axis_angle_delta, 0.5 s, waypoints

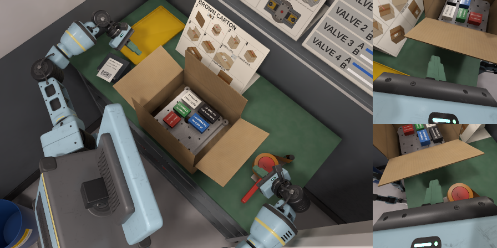R 648 -62 1065, -14 74 -66, 95 28 11, 0. L 399 613 1052, 52 -54 -66, -81 -57 -17, 0. Base. Camera 261 -204 2199, 17 34 -93, 93 -38 3

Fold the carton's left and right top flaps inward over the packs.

right position: -2.1 4.9 -2.3; rotation: 0.88 0.39 -0.26 2.6
left position: 3.2 -4.2 -1.6; rotation: -0.46 -0.60 -0.66 3.5
base: 0.0 0.0 0.0
